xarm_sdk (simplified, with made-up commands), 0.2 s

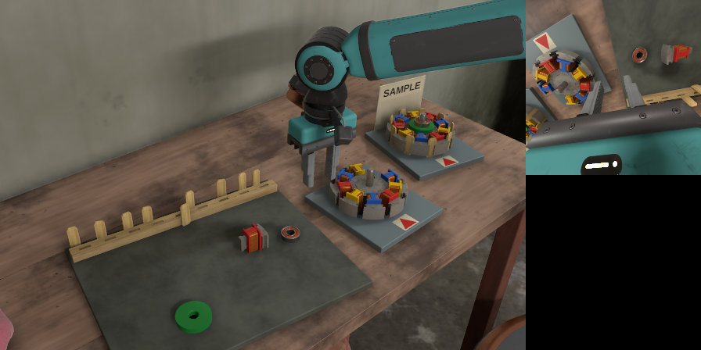R 531 -351 118, -1 0 -100, 97 25 -1, 37. Camera 855 439 710, -22 -79 -57, -96 26 0
arm.set_servo_cartesian([531.1, -351.4, 117.8, -179.5, 0.1, 104.5])
arm.set_gripper_position(285)

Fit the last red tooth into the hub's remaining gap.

arm.set_servo_cartesian([599.3, -330.4, 98.2, -179.8, -0.1, 104.5])
